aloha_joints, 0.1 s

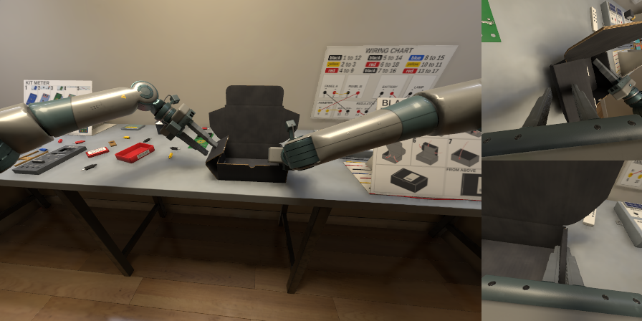R joints 122 32 -123 125 44 -72 111, 696 -159 29, 83 -5 -55, -7 -100 -1, 9. L joints 107 42 -96 86 -49 63 -150, 680 119 81, 8 -68 -73, -17 -73 67, 45. Torso joints 466. Base. Head 0 32. Camera 143 1 363, 85 0 -53, 0 -100 0
[1.869, 0.738, -1.678, 1.506, -0.847, 1.103, -2.615, 0.36, 2.129, 0.555, -2.154, 2.173, 0.775, -1.250, 1.932, 0.07, 0.466, 0.000, 0.000, 0.000, 0.000, 0.557]

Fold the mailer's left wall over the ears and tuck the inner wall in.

[1.882, 0.672, -1.699, 1.548, -0.875, 1.032, -2.529, 0.35, 2.106, 0.550, -2.167, 2.189, 0.700, -1.284, 1.975, 0.07, 0.465, 0.000, 0.000, 0.000, 0.001, 0.557]
